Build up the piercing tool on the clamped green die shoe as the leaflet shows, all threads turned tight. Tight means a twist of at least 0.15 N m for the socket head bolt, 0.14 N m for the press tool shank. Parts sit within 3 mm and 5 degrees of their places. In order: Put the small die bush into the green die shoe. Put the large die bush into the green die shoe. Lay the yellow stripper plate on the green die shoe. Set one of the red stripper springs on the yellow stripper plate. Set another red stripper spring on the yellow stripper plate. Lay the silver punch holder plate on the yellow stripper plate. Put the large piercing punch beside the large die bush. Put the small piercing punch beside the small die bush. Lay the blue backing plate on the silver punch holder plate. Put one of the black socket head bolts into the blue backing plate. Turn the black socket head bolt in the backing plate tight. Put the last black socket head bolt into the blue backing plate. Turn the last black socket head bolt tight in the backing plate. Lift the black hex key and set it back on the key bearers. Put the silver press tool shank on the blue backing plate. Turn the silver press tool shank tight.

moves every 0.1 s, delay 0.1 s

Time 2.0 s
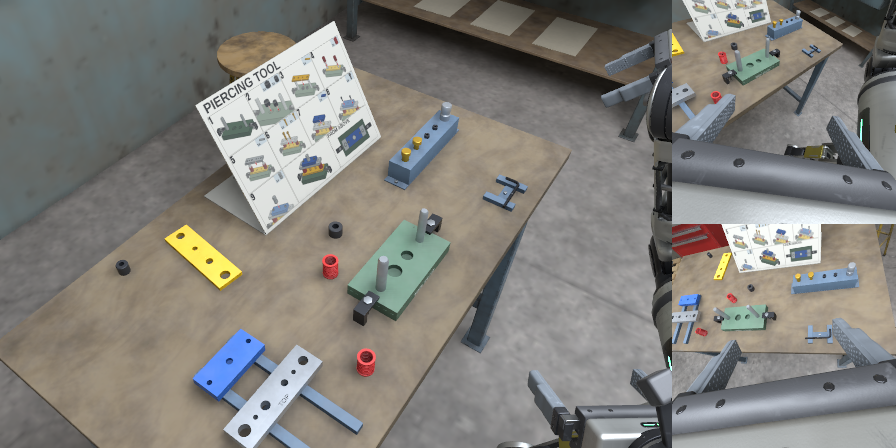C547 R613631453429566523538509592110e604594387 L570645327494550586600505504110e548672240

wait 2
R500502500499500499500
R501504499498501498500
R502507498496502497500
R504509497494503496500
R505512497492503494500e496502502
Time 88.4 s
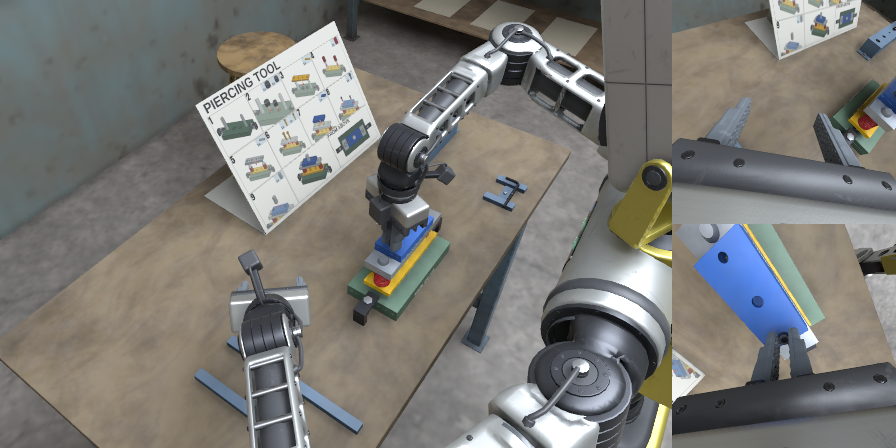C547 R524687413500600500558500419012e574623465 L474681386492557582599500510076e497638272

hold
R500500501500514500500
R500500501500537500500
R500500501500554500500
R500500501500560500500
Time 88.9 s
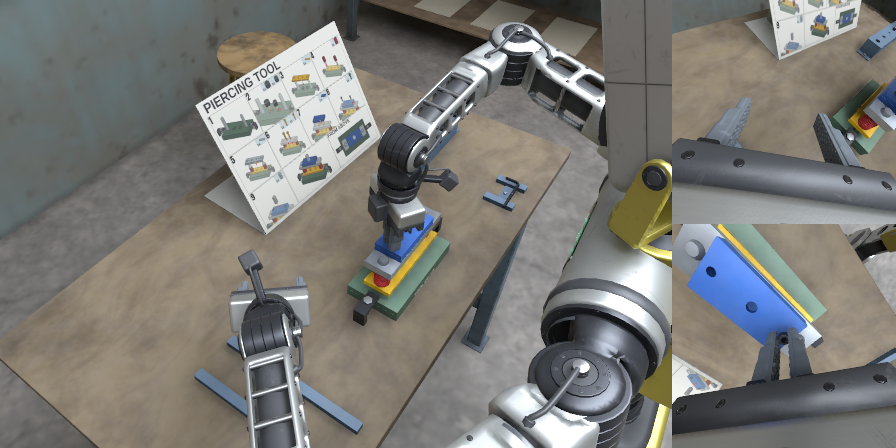C547 R524687413500600500529500404012e574623465 L474681386491557582599500510076e497638272

R500500500500561500500
R500500500500561500500e499496499
R500500500500561500500
R500500500500561500500
R500500500500561500500e500495499
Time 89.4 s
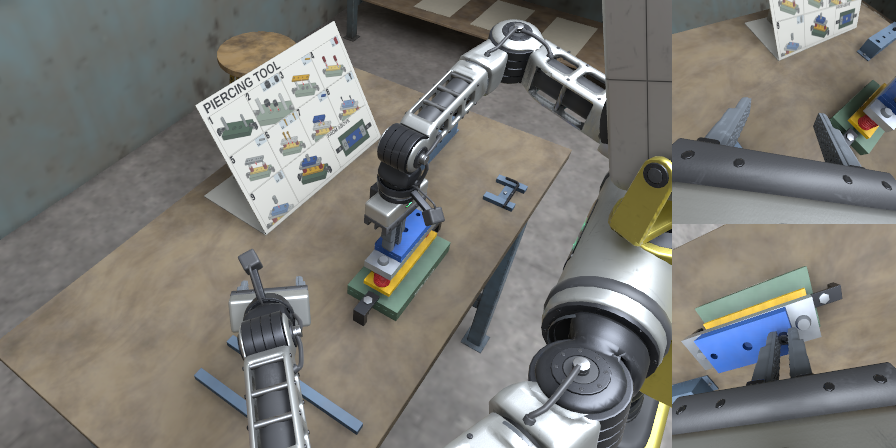C547 R524687413500600500434500425012e574622465 L474681386491557582599500510076e497637272

R500500500500561500500
R499500500500561500500
R499500500500561500500
R499500500500561500500e500494499
R499500500500561501500
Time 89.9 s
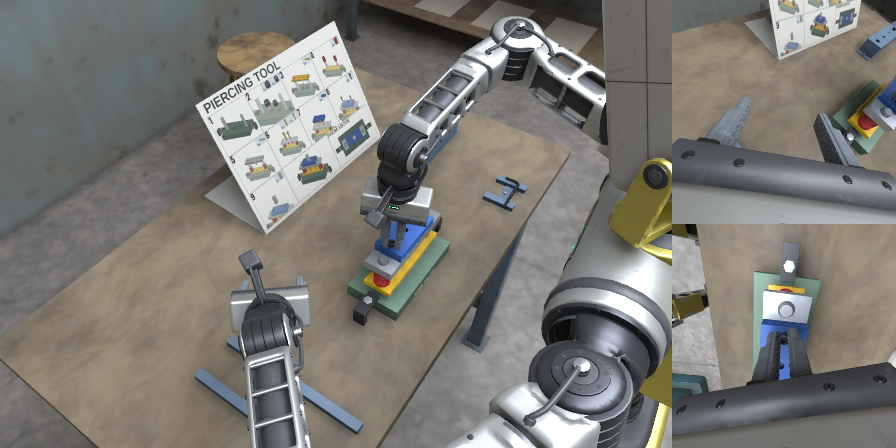C547 R525687413500600500407500537012e574621464 L474681386491557582599500510076e497638272

R499500500500561501500
R499500500500561500500
R499500500500562500500
R499500500500561500500e500494499
R499500500500561501500
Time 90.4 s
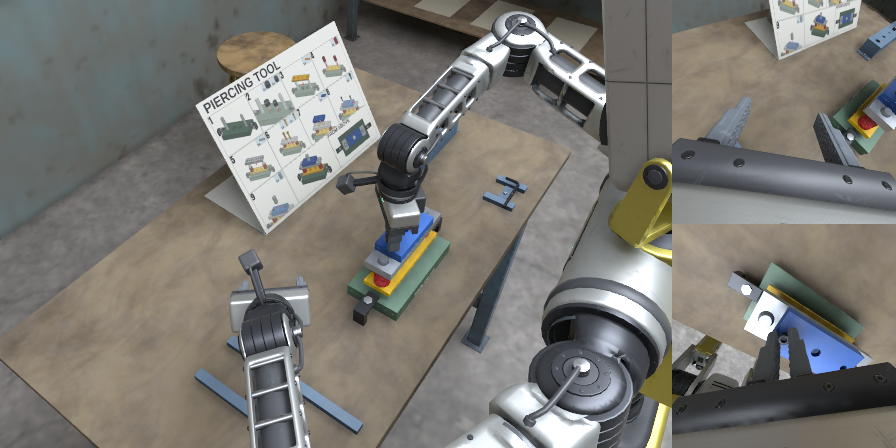C547 R525688413500600500482500598012e574618464 L474681386491557582599500510076e497638272

R499500500500561500500
R499500501500561500500
R499500501500561500500e500493498
R499500501500561500500
R499500501501561500500 L500500500
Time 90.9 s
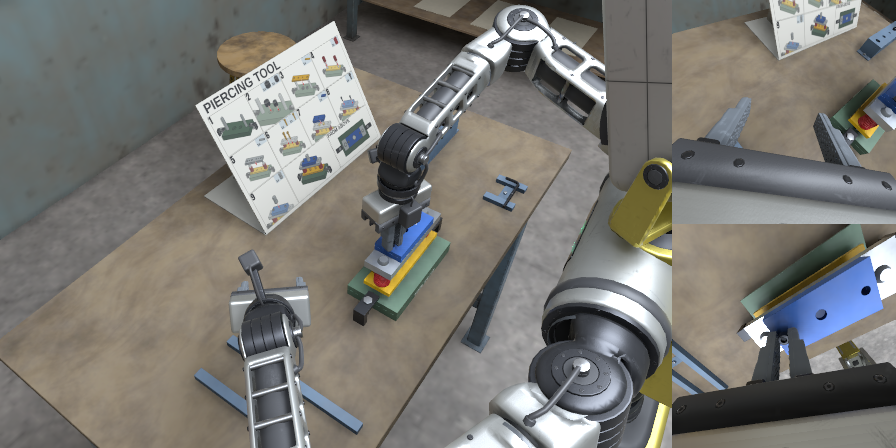C547 R525688413500600499587500549012e574615463 L474681386491557582599500510076e497638272

R499500501501561500500
R499500501500561500500e499491496
R499500501500548500500
R499500501500524500500
hold
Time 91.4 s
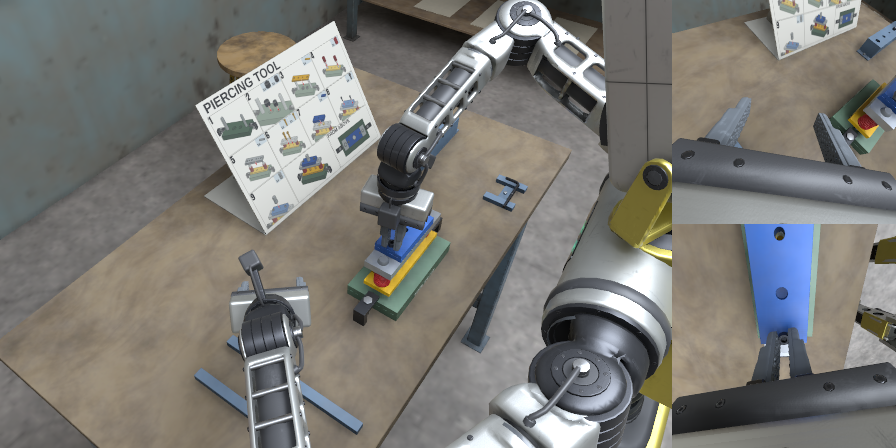C547 R524688413500600500589500455012e573612462 L474681386491557582599500510076e497638272

hold
R499500501500500500510
hold
hold
hold
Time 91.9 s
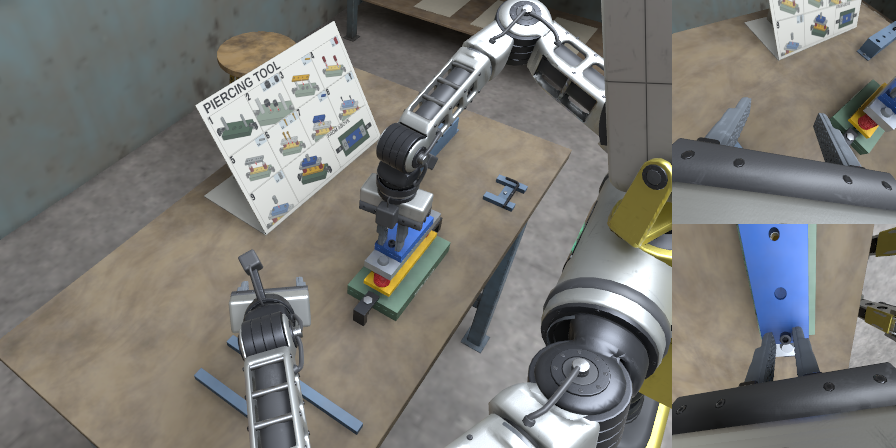C547 R524688413500600500588500453022e573611462 L474681386491557582599500510076e497638272

R501500500501495500500
R501500500501475500500
R500500499500453500500
R500501500500441500500
R500500500500439500500
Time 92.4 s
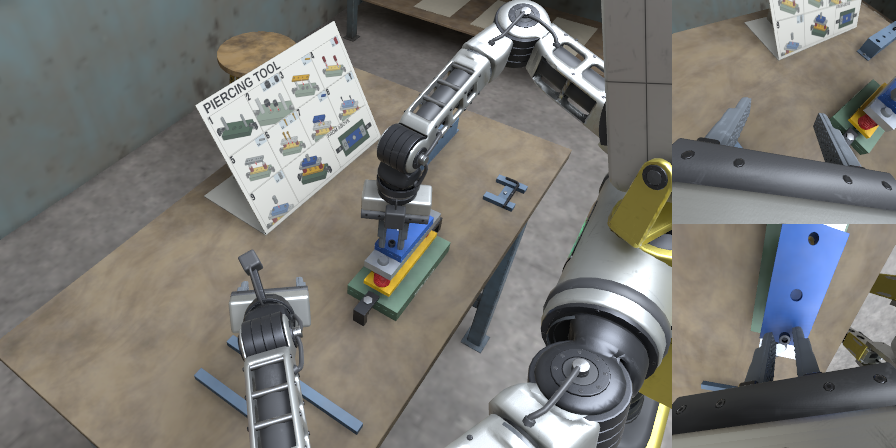C547 R524688413500600500600500498022e573613462 L474681386491557582599500510076e497638272

R500500500500439500500
R500500500500439500500e500504501
R500500500500439500500
R500500500500439500500
R500500500500439500500
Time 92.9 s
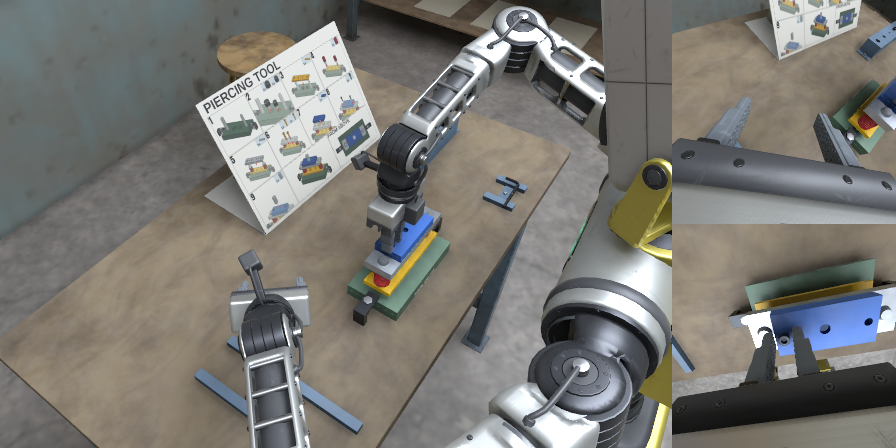C547 R524688413500600500555500584022e573616463 L474681386491557582599500510076e497638272

R500500500500439500500
R500500500500439500500e500504501
R500500500500439500500
R500500500500439500500
R500500500500439500500
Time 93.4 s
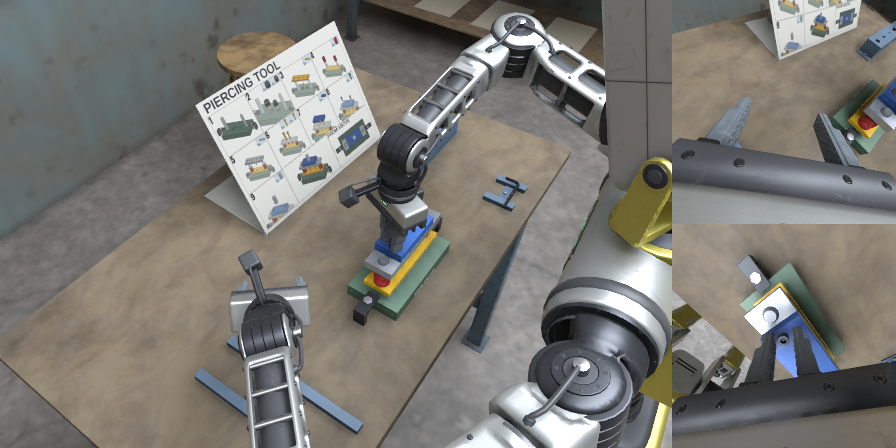C547 R524688413500600500439500579022e574619464 L474681386491557582599500510076e497637272

R500500500500439500500e500501500
R500500500500439500500
R500500500500439500500
R500500500500439500500
R500501500500439500500
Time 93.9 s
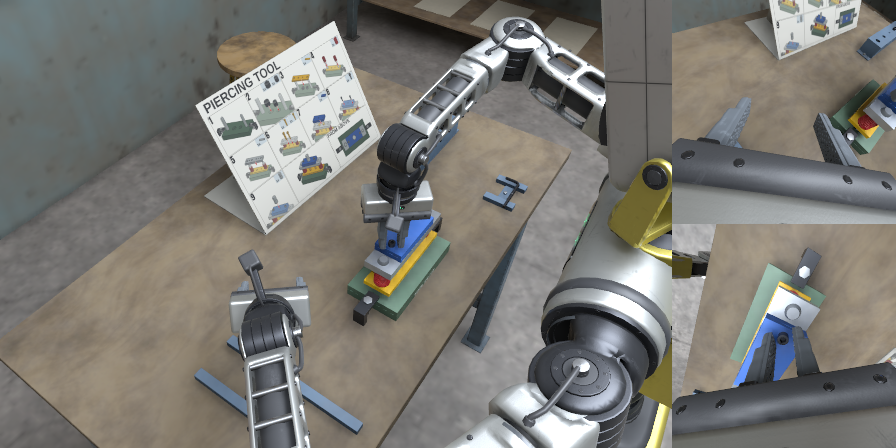C547 R524688413500600500402500480022e574621464 L474681386492557582599500510076e497638272

R500500500500439500500e500500500
R500500500500439500500
R500500500500439500500
R500500500500439500500
R500500500500439500500
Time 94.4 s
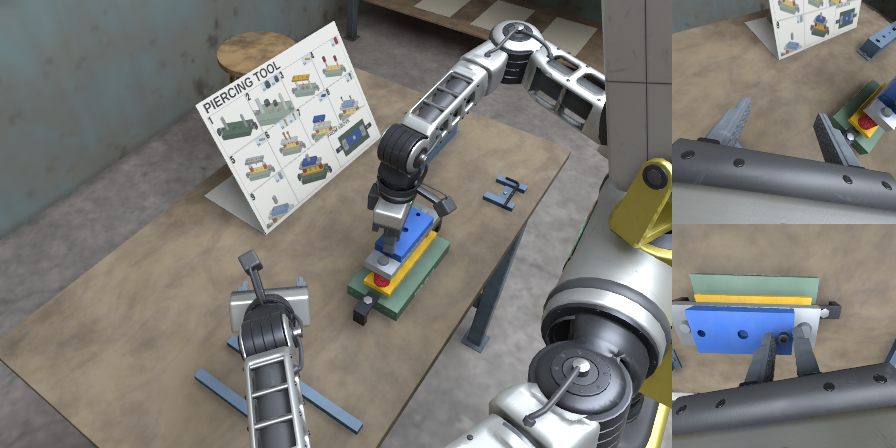C547 R524688413500600500476500403022e574622465 L474681386491557582599500510076e497638272

R500500500500439500500
R500500500500443500478
R500500500501464500500e500498500
R500500501501487500500
hold
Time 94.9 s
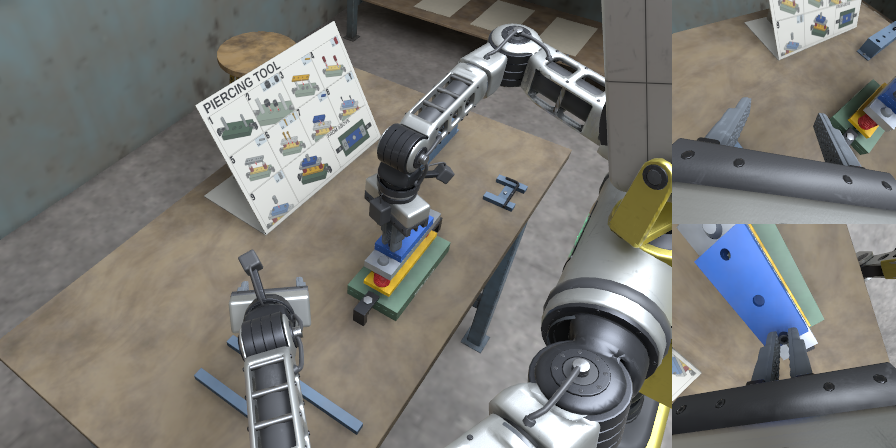C547 R524688413500600500559500419012e574624465 L474681386491557582599500510076e497638272

R500500501500504500500
R500500501500525500500
R500500501500548500500
R500500501500559500500
R500500501500561500500
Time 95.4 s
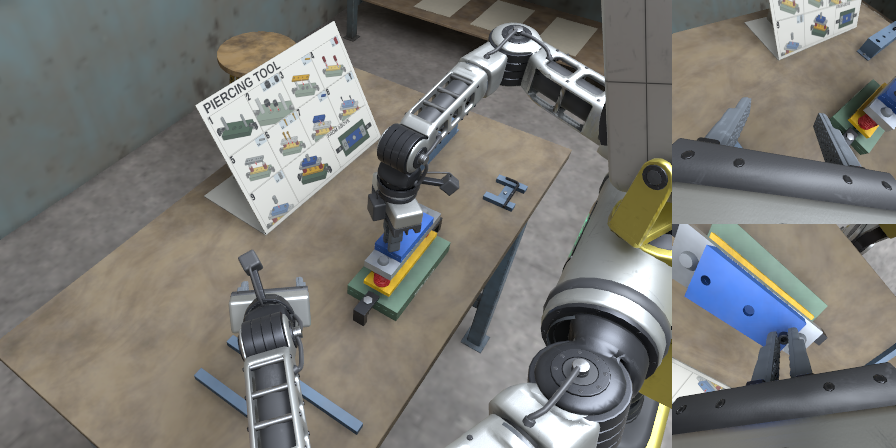C547 R524688413500600500528500404012e574624465 L474681386491557582599500510076e497638272

R500500500500561500500e500494499
R500500500500561500500
R500500500500561500500
R500500500500561500500
R500500500500561500500
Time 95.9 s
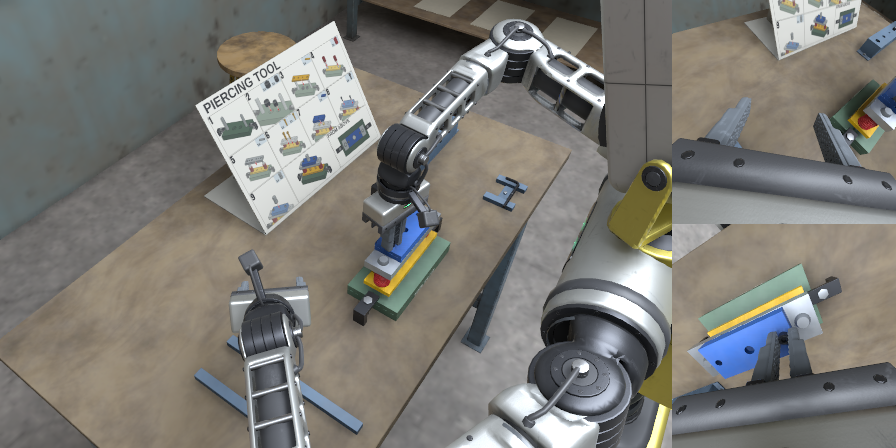C547 R524688413500600500419500441012e574622464 L474681386492557582599500510076e497638272

R500500500500561500500
R499500500500561500500e499495499
R499500500500561500500
R499500500500561500500
R499500500500561501500
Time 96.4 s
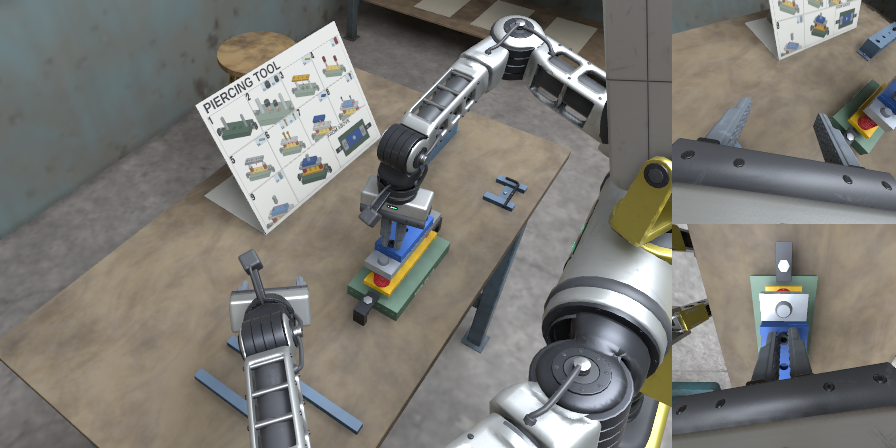C547 R525688413500600500407500537012e574620464 L474681386491557582599500510076e497637272

R499500500500561501500e500493498
R499500500500561500500
R499500500500561500500
R499500500500561500500
R499500500500561500500
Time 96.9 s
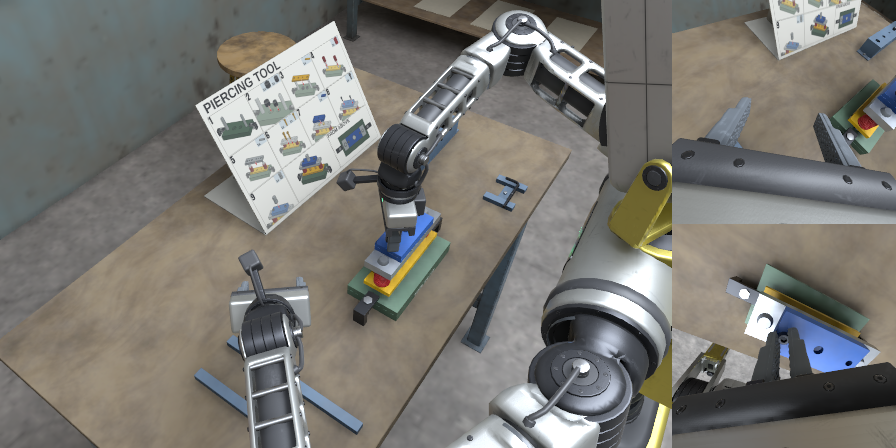C547 R525688413500600500493500600012e574618464 L474681386491557582599500510076e497638272

R499500500500561500500
R499500501500561500500e500491498
R499500501500561500500
R499500501501561500500
R499500501501561500500
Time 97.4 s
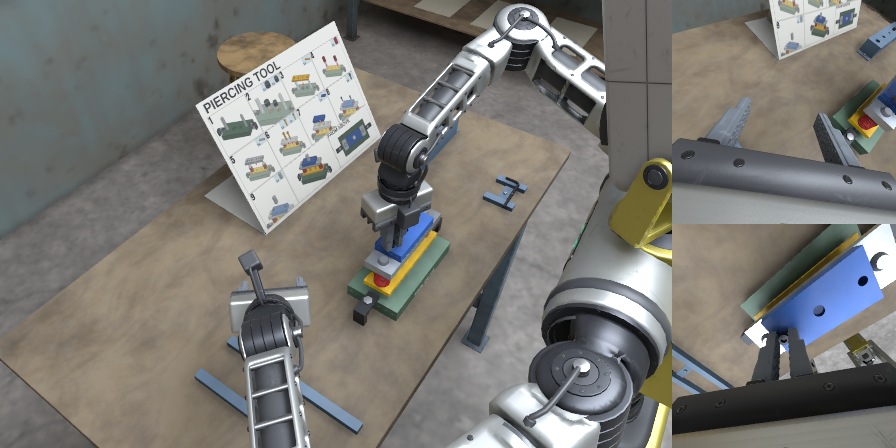C547 R525688413500600499592500539012e574615463 L474681386491557582599500510076e497638272

R499500501500561500500
R499500501500557500500
R499500501500537500500
hold
hold
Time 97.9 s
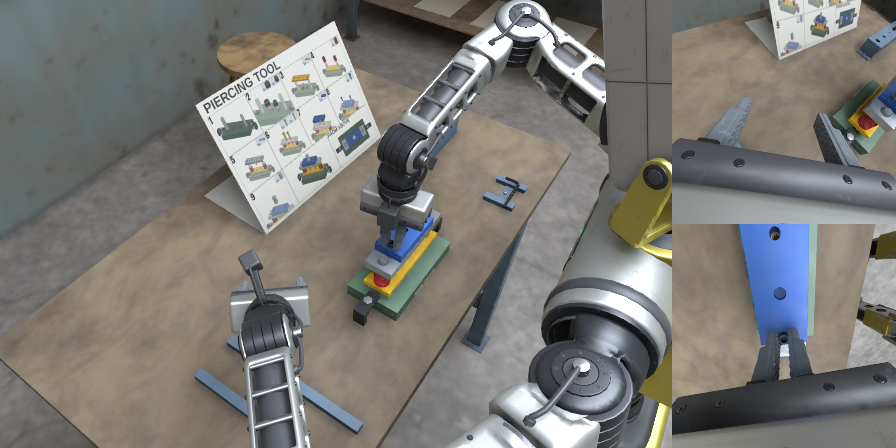C547 R524688413500600500589500454012e573613462 L474681386491557582599500510076e497638272

hold
R500500501500500500510
R500500501500500500509
hold
hold
R500500500500486500500
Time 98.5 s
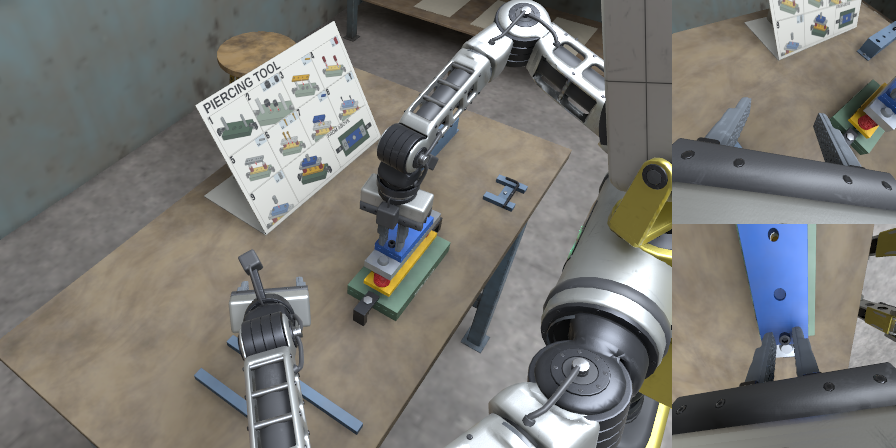C547 R524688413500600500588500453021e574613462 L474681386492557582599500510076e497638272

R500500500500462500500
R500500500500446500500e500503501
R500500500501440500500
R500501500501439500500
R500501500500439500500
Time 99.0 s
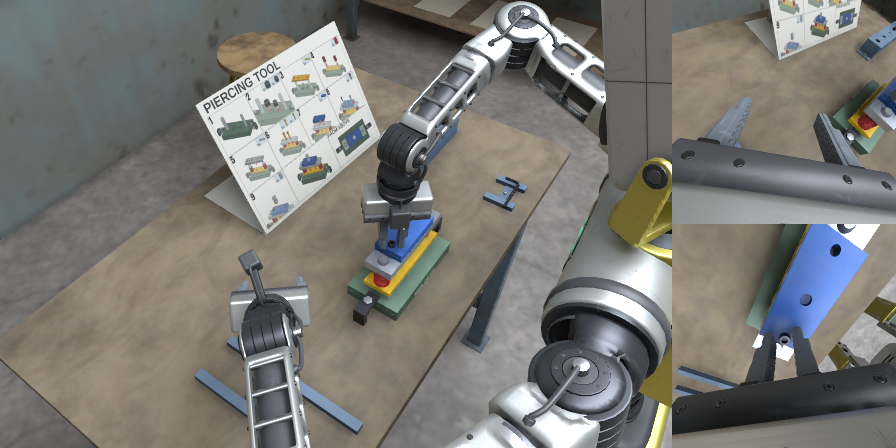C547 R524688413500600500598500520021e573614463 L474681386491557582599500510076e497638272

R500500500500439500500
R500500500500439500500
R500500499500439500500
R500500500500439500500e501501501
R500500500500439500500
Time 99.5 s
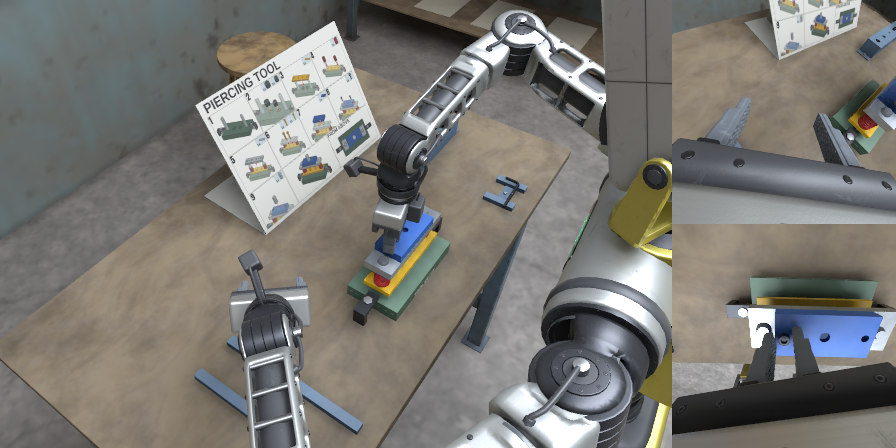C547 R524688413500600500535500594021e573618464 L474681386491557582599500510076e497638272

R500500500500439500500
R500500500500439500500
R500500500500439500500
R500500500500439500500
R500500500500439500500e501501501
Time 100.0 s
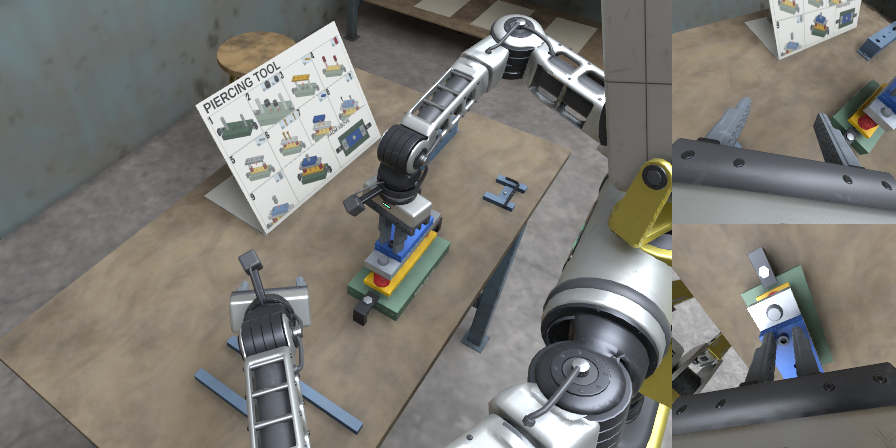C547 R524688413500600500431500572021e574620464 L474681386492557582599500510076e497638272

R500500500500439500500
R500500500500439500500
R500500500500439500500
R500500500500439500500
R500500500500439500500
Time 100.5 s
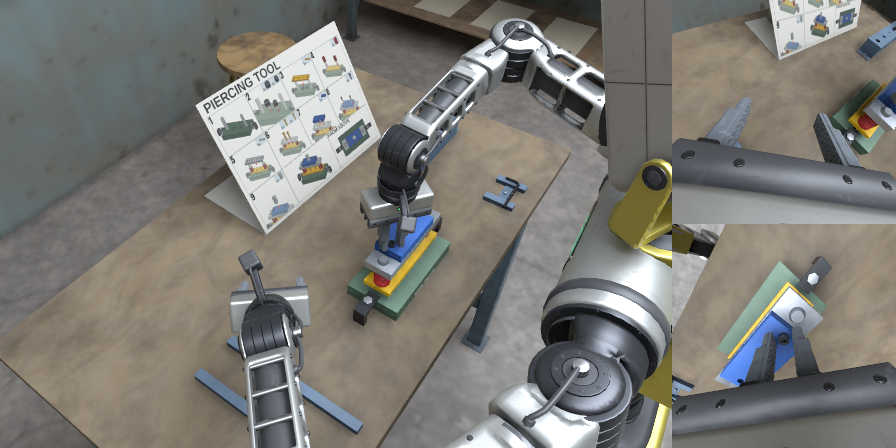C547 R524688413500600500409500459021e574622465 L474681386491557582599500510076e497638272

R500500500500439500500e500500500
R500500500501439500500
R500500500501439500500
R500501500500439500500
R500500501500439500500
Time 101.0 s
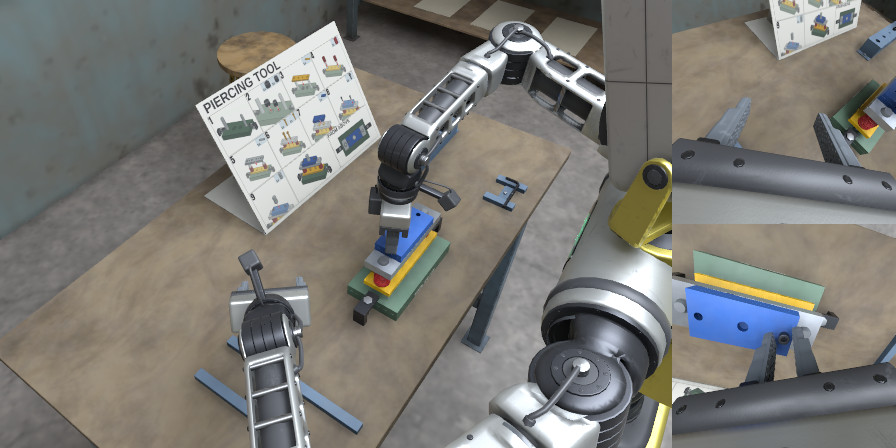C547 R524688413500600500498500400021e574623465 L474681386491557582599500510076e497638272

R500500500500452500479
R500500500500476500500
hold
hold
R499500500500514500500
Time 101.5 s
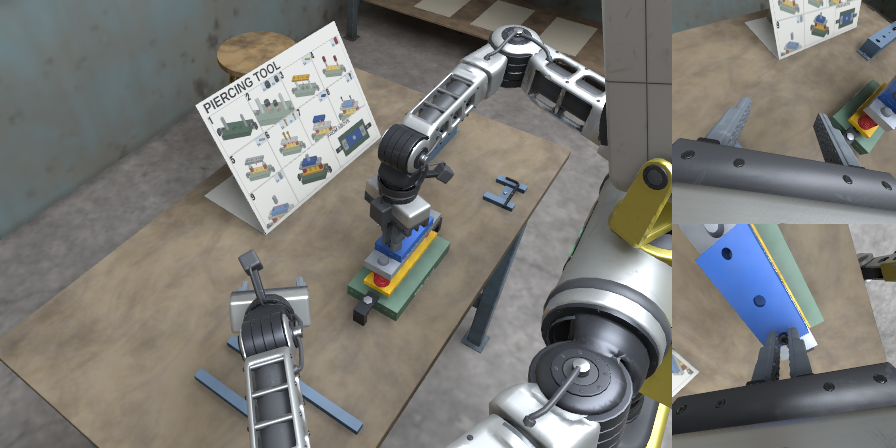C547 R524688413500600500560500420012e574625465 L474681386491557582599500510076e498638272

R499500500500538500500e499496499
R499500500500555500500
R499500500500561500500
R499500500500561500500e500495499
R499500500500561500500
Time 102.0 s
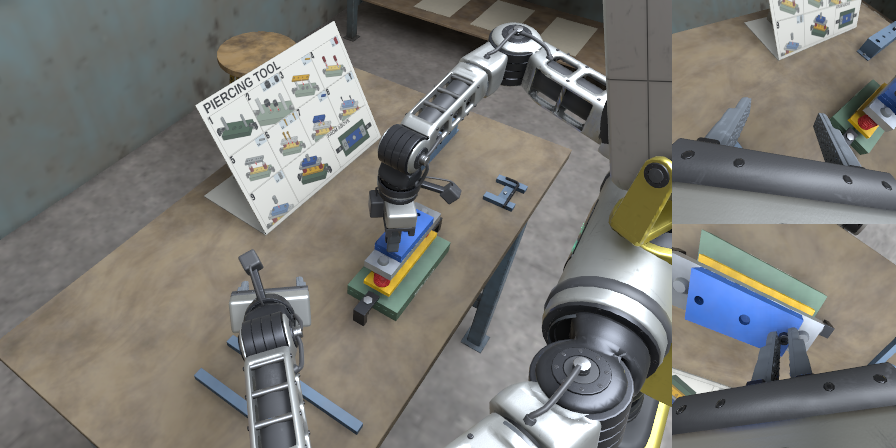C547 R524688413500600500495500400012e574624465 L474681386491557582599500510076e497637272

R499500500500562500500
R499500500500562500500
R499500500500561500500
R499500500500561500500
R499500500500561500500e500493499
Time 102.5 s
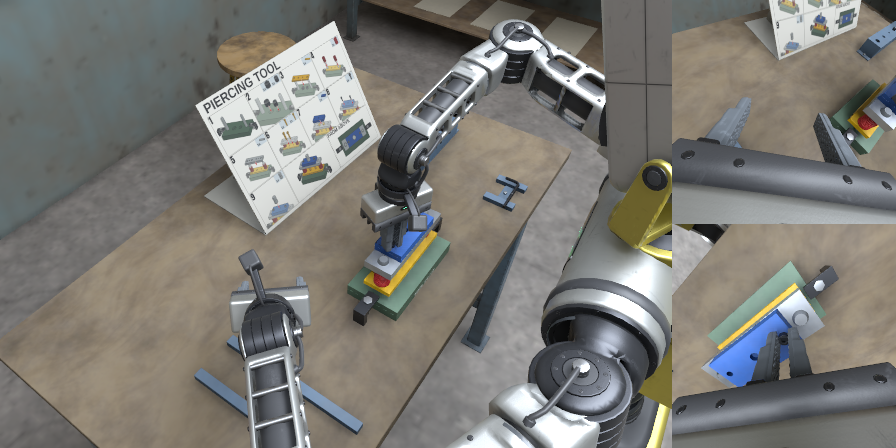C547 R524688413500600500413500451012e574622464 L474681386491557582599500510076e497638272

R499500500500561500500
R499500500500562500500
R499500500500562500500
R499500500500561500500
R499500500500561500500
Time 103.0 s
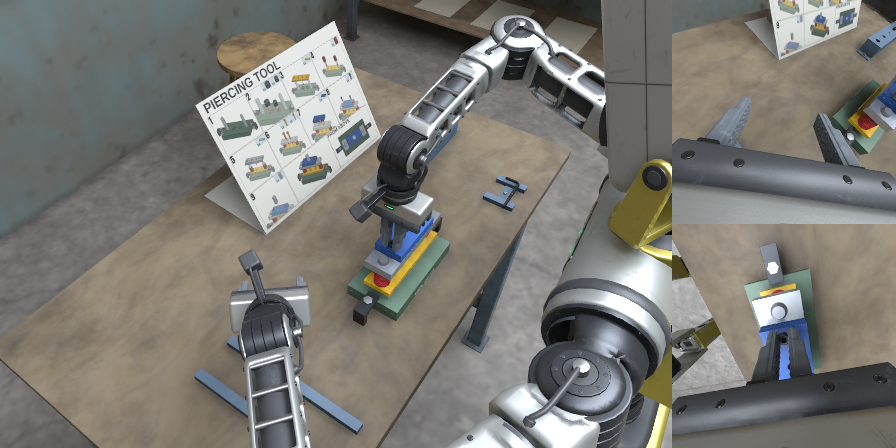C547 R524688413500600500418500557012e573620464 L474681386491557582599500510076e498638272

R499500500500561501500
R499500500500561501500e500493499
R499500500500561500500
R499500500500561500500
R499500500500561500500
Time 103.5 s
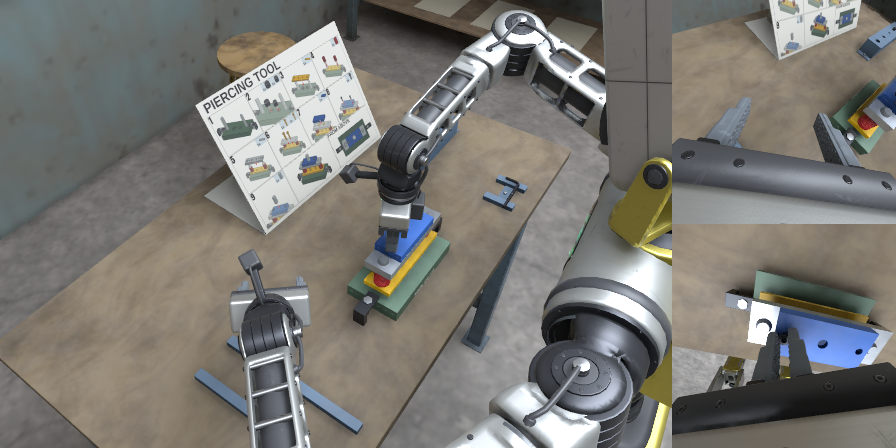C547 R525688413500600500527500596012e573618463 L474681386491557582599500510076e497637272

R499500500500561500500e500493498
R499500500500561500500
R499500500500561500500
R499500500500561500500
R499500500500561500500
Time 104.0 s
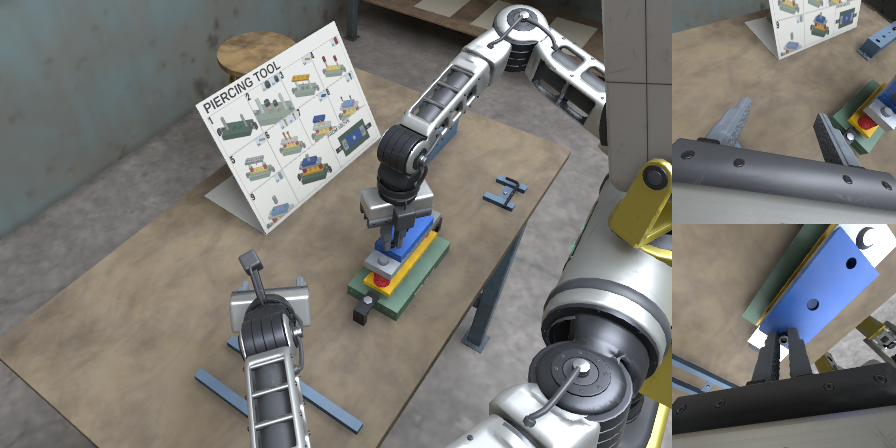C547 R524688413500600500598500518012e573615463 L474681386491557582599500510076e497638272

R499500500500547500500
R499500500500524500500
hold
hold
hold
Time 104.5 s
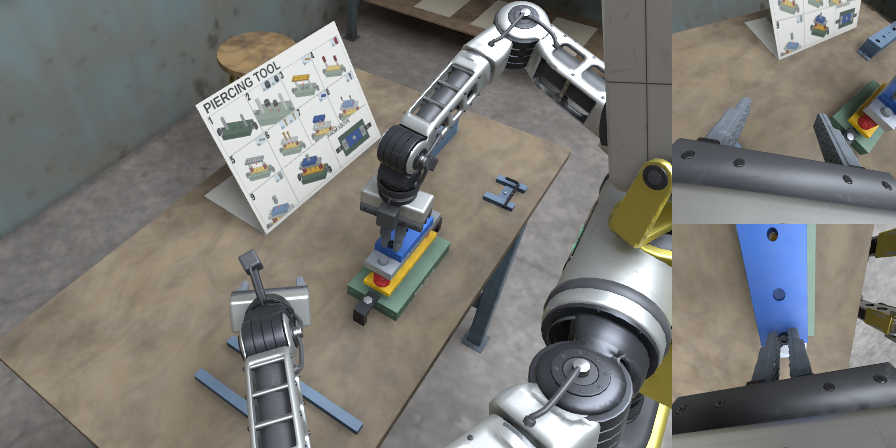C547 R524688413500600500588500453012e573613462 L474681386491557582599500510076e497638272

R499500500500499500510
hold
hold
R501500500500500500500
R501500500500487500500e500499500
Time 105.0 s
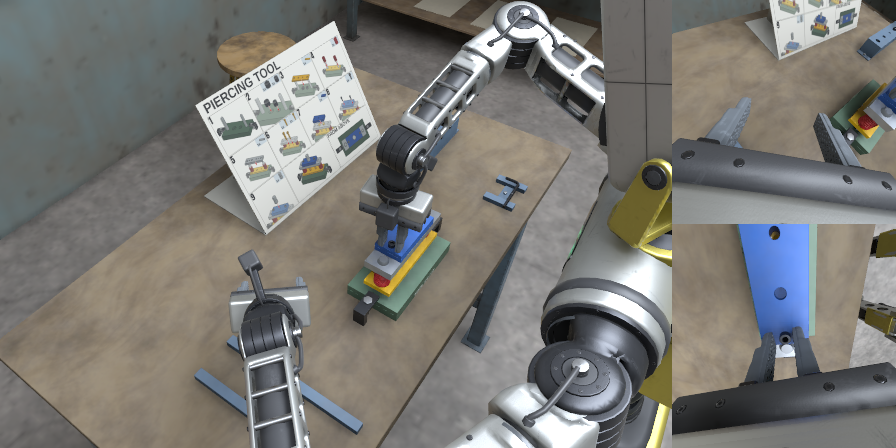C547 R524688413500600500589500454022e573613462 L474681386491557582599500510076e497638272

R500500500500463500500
R500500500500445500500
R500500501500440500500
R500500500500439500500
R500500500500439500500e500504501
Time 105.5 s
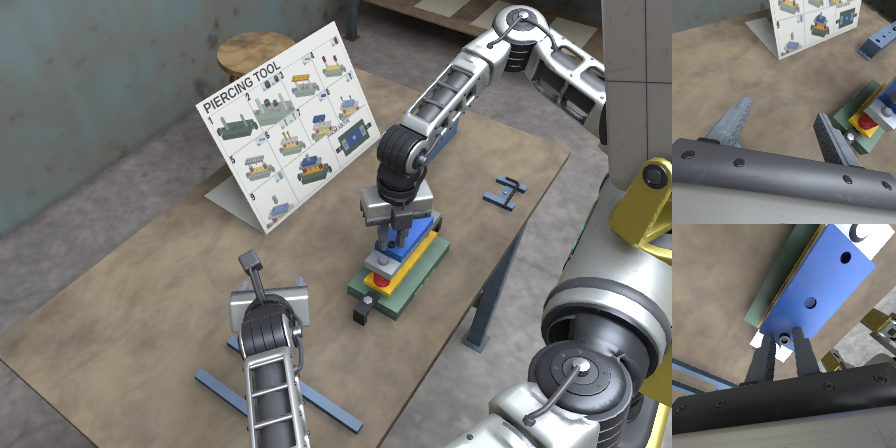C547 R524688413500600500595500531022e573615463 L474681386491557582599500510076e497638272

R500501500500439500500
R500500500500439501500
R500500500500439500500
R500500500500439500500e500501500
R500500500500439500500
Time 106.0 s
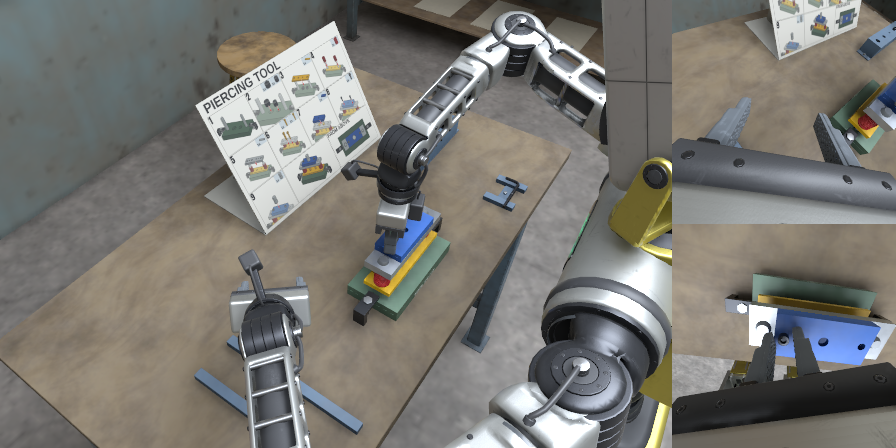C547 R524688413500600500513500599022e574618464 L474681386491557582599500510076e497638272

R500500499500439500500
R500500500500439500500
R500500500500439500500
R500500500500439500500
R500500500500439500500
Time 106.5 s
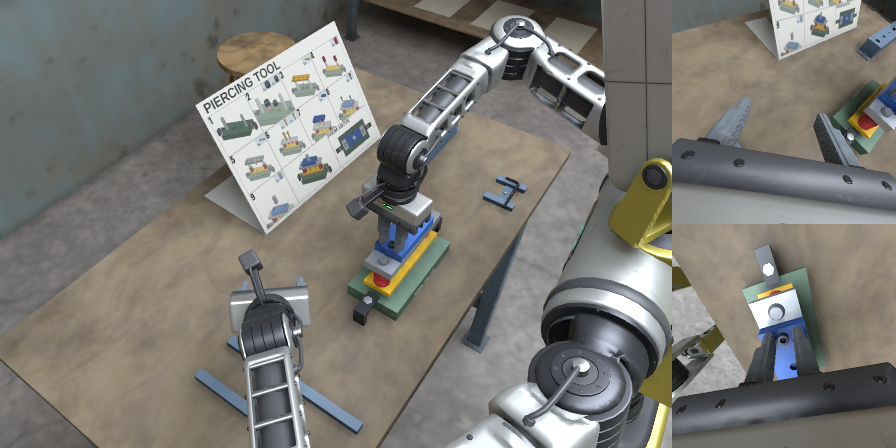C547 R524688413500600500417500555022e574620464 L474681386492557582599500510076e497638272

R500500500500453500478e500500500
R500500500500476500500
R500500500
hold
R499500500500514500500
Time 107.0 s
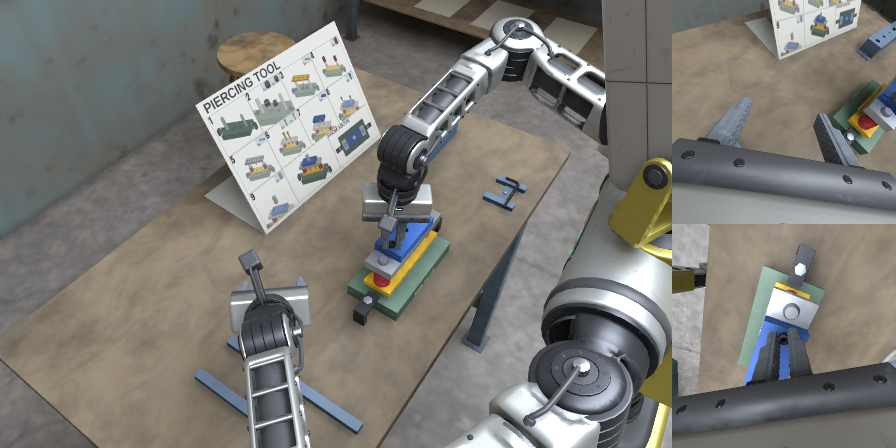C547 R524688413500600500400500503012e574621464 L474681386491557582599500510076e497638272

R499500500500538500500
R499500500500555500500
R499500500500561500500
R499500500500561500500e500494499
R499500500500561500500
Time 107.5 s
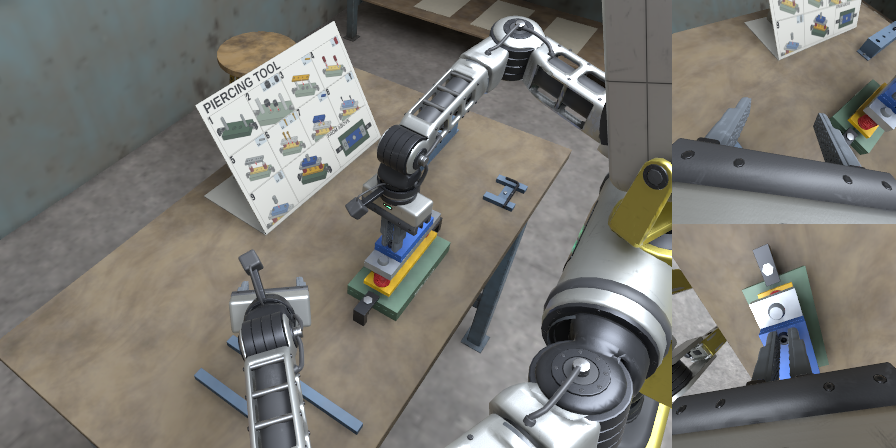C547 R525688413500600500425500566012e574620464 L474681386491557582599500510076e497638272

R499500500500561500500
R499500500500562500500
R499500500500562500500
R499500500500561500500e500494499
R499500500500561500500
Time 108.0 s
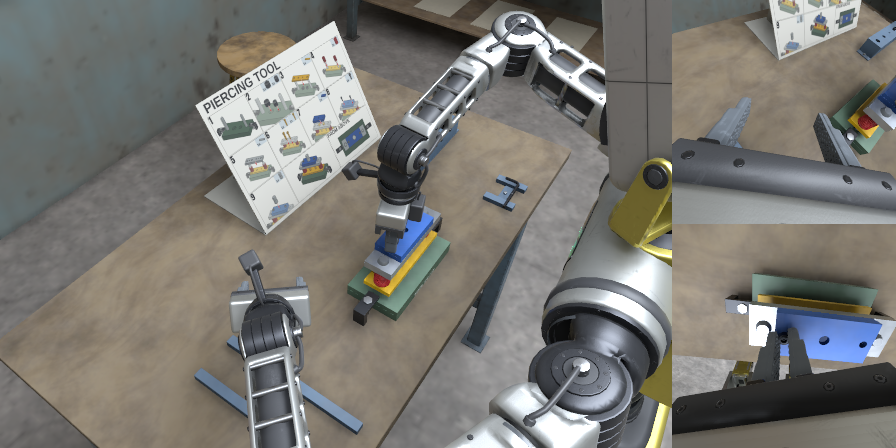C547 R525688413500600500537500593012e573618464 L474681386491557582599500510076e497638272

R499500501500562500500
R499500501500562500500
R499500500500561500500e499493497
R500500499500561500500
R500500499500562500500
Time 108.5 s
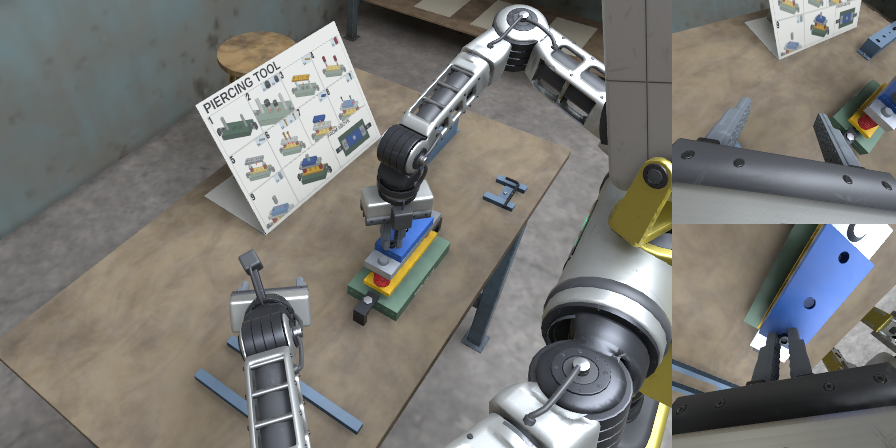C547 R524688413500600500600500508012e573615463 L474681386491557582599500510076e497638272

R499500500500549500500
R499500501500524500500
R499500501500507500500
hold
hold
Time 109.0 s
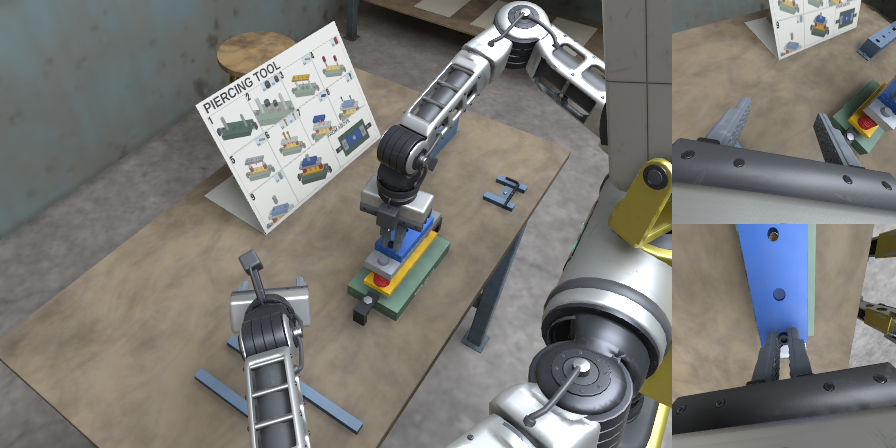C547 R524688413500600500589500454012e573613462 L474681386491557582599500510076e497638272

R499500500500500501511
hold
hold
hold
R502495505500497500500
R505484513500491500500
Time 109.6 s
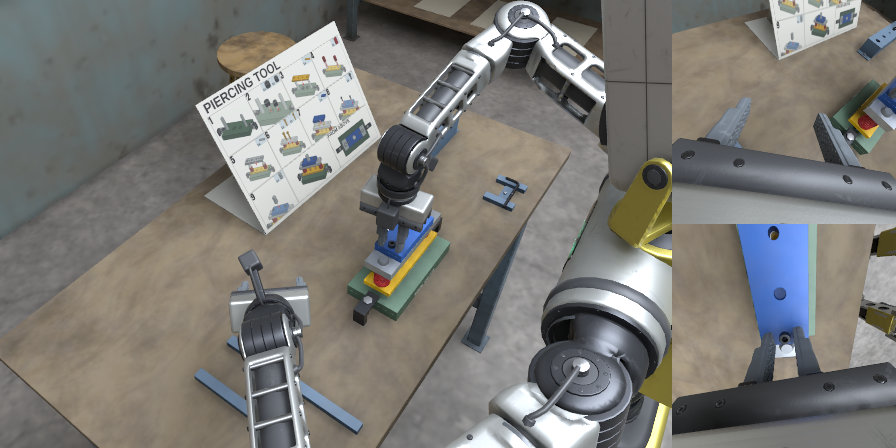C547 R524688413500600500588500453023e573613462 L474681386491557582599500510076e497638272

R509480526500483500500
R513487540500475499500
R516496549500468499503
R517501552500464500500e539506521
R517503552501460500500e539506518
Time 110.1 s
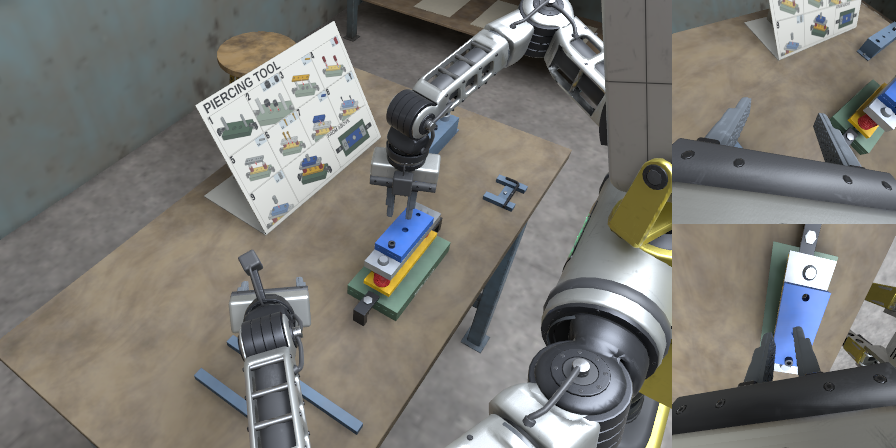C547 R529682429500600500599500487025e587613471 L474681386492557582599500510076e498638272

R517504552501458500500e537509515
R517506552500456500504e535511512
R517507552500454500500
R517508551501452500500
R517508551501452500500
